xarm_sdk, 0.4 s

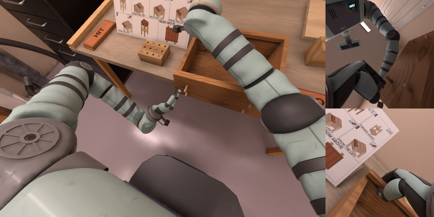R 679 125 820, 25 -1 -97, 97 -4 25, 11, tips 11 45 99, 17 68 105, 3 69 107. L 428 137 793, 93 -26 24, 34 45 -82, 0, tips 18 -37 68, 14 -40 105, 5 -37 62. Base. Head 27 50. Camera 222 37 1179, 29 29 -91, 43 -89 -15
right.set_servo_cartesian([679.3, 125.5, 819.9, 165.7, -0.3, 87.6])
right.set_gripper_position(119)
right.move_thumb(10.9, 44.8, 98.9)
right.move_index(16.5, 68.1, 105.4)
right.move_middle(2.6, 69.2, 107.0)
left.set_servo_cartesian([428.5, 137.0, 792.6, -73.5, 30.8, -96.8])
left.set_gripper_position(0)
left.move_thumb(17.9, -37.0, 67.6)
left.move_index(14.5, -39.9, 104.5)
left.move_middle(4.9, -36.9, 62.2)
base.move(0.0, 0.0, 0.0)
head.move(27.0, 49.9)

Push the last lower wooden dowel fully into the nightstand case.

right.set_servo_cartesian([679.5, 124.9, 818.1, 164.8, -0.2, 87.4])
right.set_gripper_position(0)
right.move_thumb(19.1, 68.8, 80.9)
right.move_index(16.5, 36.7, 96.3)
right.move_middle(3.4, 48.7, 100.7)
left.set_servo_cartesian([423.5, 129.2, 791.8, -73.5, 30.9, -96.8])
left.move_thumb(18.0, -37.4, 67.1)
left.move_index(14.0, -40.6, 104.7)
left.move_middle(4.9, -36.9, 62.1)
base.move(0.2, 0.1, 0.0)
head.move(26.9, 49.9)
